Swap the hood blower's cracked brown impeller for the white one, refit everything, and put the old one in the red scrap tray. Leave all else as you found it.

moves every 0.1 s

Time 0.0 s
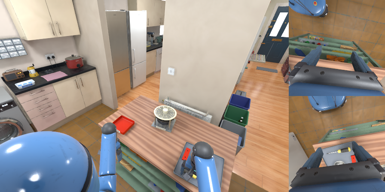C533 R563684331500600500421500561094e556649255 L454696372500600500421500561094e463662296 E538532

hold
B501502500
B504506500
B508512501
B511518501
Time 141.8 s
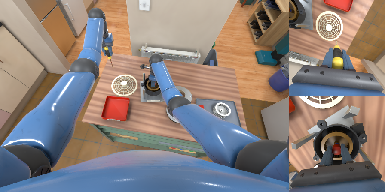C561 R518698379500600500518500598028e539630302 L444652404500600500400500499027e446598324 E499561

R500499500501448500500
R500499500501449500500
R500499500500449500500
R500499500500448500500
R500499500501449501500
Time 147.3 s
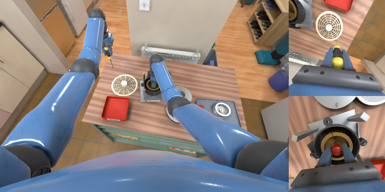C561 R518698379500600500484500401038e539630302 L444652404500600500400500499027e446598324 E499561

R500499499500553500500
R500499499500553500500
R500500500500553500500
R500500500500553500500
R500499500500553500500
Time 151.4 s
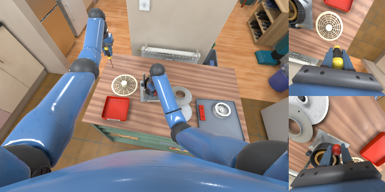C561 R517688353500600501424500435029e543648276 L444652404500600500400500499027e446598324 E499561

R499532460499513500500
R499538467499513500500
R500542474500512500500
R500543483500511500500
R500540491500510500500
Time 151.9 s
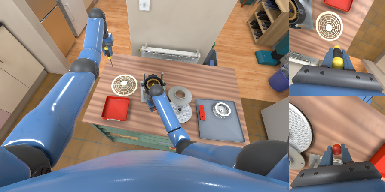C561 R517711334500600500410500457029e548653260 L444652404500600500400500499027e446598324 E499561

R500531497
R500521499
R500510500
hold
hold
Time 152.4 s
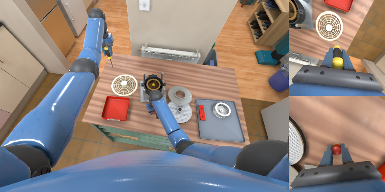C561 R517721333500600500408500461029e548653260 L444652404500600500400500499027e446598324 E499561

R500500500500501500512
hold
R500499500
hold
hold
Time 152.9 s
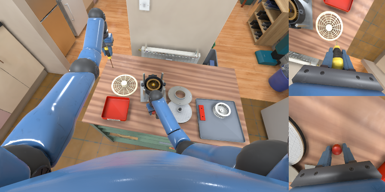C561 R517721333500600500408500462041e548653260 L444652404500600500400500499027e446598324 E499561

hold
hold
hold
R500488500
R500474500500500500496
R500463503500501500500
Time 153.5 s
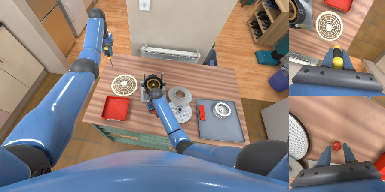C561 R517713333500600500408500462041e548653259 L444652404500600500400500499027e446598324 E499561

R500456508500502500500
R500456517500503500500
R500460526500503500500
R501467535500503500500
R501475541499503500500
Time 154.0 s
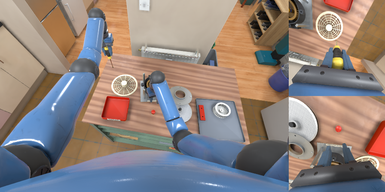C561 R517692347500600500406500467037e545650271 L444652404500600500400500499027e446598324 E499561

R501484546499503500500
R501490549500503500500
R501496548501503500500
R501500547501503500500
R501502538501502500500
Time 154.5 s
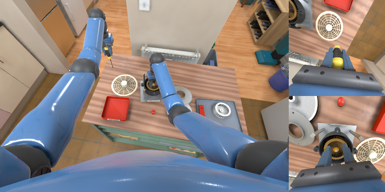C561 R518689371500600499404499472037e540637294 L444652404500600500400500499027e446598324 E499561

R501503528501502500500
R500503514
hold
hold
hold
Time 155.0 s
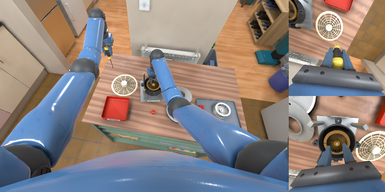C561 R518690378500600500404500474037e539631301 L444652404500600500400500499027e446598324 E499561

R500500500
hold
R500504500
R500512500
R500518500
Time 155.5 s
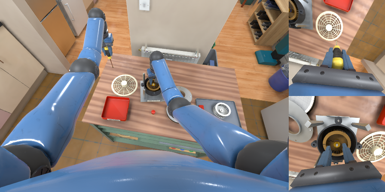C561 R518692378500600500404500474037e539631301 L444652404500600500400500499027e446598324 E499561

R500518500
R500516500
R500514499
R500510499
hold
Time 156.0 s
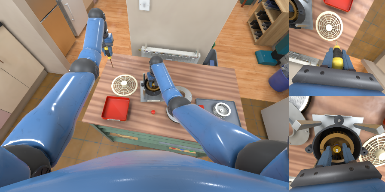C561 R518701378500600500404500474037e539630302 L444652404500600500400500499027e446598324 E499561

hold
R500499500500500500464
hold
hold
hold
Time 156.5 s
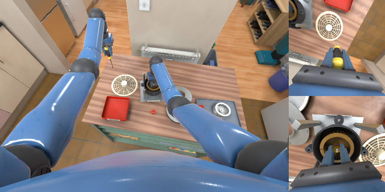C561 R518701379500600500404500474022e539630302 L444652404500600500400500499027e446598324 E499561

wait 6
R499500500
hold
hold
R500488500
R500475499
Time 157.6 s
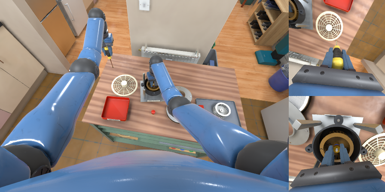C561 R518699379500600500404500474022e539630302 L444652404500600500400500499027e446598324 E499561

R498467496500498500500
R496464490500497500500
R491469478500496500500
R485480465499495500500
R482494457499495499500
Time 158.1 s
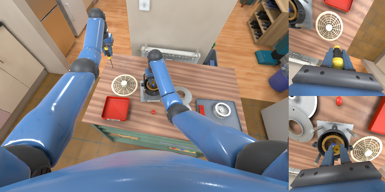C561 R514683369499600500405500468022e538637294 L444652404500600500400500499027e446598324 E499561

R481507455500495499500
R481517456500495500500
R482524459499494500500
R484531463499494500500
R487536468499495501500
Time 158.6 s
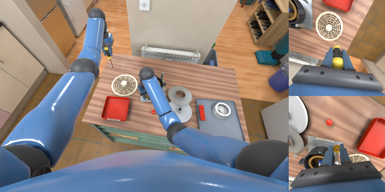C561 R504693347501600500409501458022e539647276 L444652404500600500400500499027e446598324 E499561

R489540474500495501500
R491543479500495500500
R494543486500495500500
R497539492500496500500
R499530497
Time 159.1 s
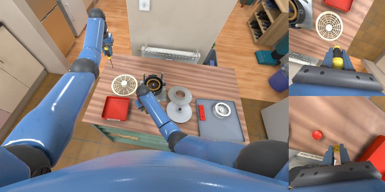C561 R500714337500600499413500450022e540650269 L444652404500600500400500499027e446598324 E499561

R500520500
R500509500
hold
R501502499
hold
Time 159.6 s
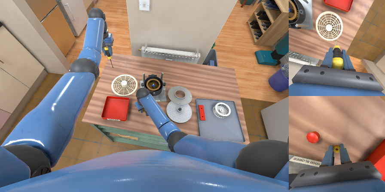C561 R499721337500600500414500450022e539649269 L444652404500600500400500499027e446598324 E499561

R501502499500499500514
hold
R501501499500500500500
hold
hold
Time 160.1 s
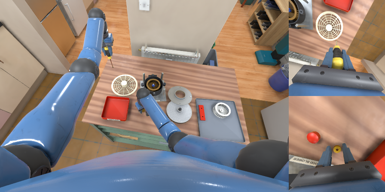C561 R500721337500600500414500449036e540650269 L444652404500600500400500499027e446598324 E499561

hold
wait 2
R500486500500501500500
R501471502500502500497
R504460509501503501500
R508456515501504501500
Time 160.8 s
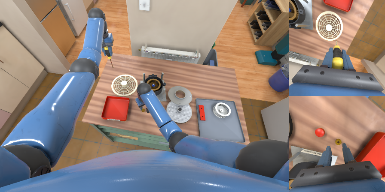C561 R501708339499600501412500452036e540650268 L444652404500600500400500499027e446598324 E499561

R510455520501505500500
R512457524501506500500
R513459527501505501500
R515463530501505501500
R516468535502505500500
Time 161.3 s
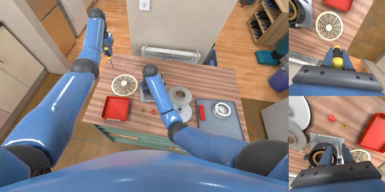C561 R508685354498600504408499461033e539646279 L444652404500600500400500499027e446598324 E499561

R517474538502505500500
R518487540501505500500
R517503541501505500500
R514520535502505500500
R510531527502505500500
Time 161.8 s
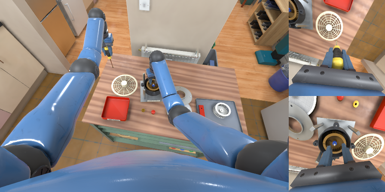C561 R517686375498600506404500470033e540637294 L444652404500600500400500499027e446598324 E499561

R506529516502504500500
R502520508
R500510502501501500500
hold
hold
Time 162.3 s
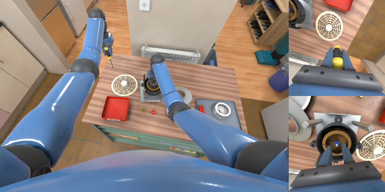C561 R518694379498600507404500474033e540635297 L444652404500600500400500499027e446598324 E499561

hold
R500511500
R500522500
R500523499
R500520500
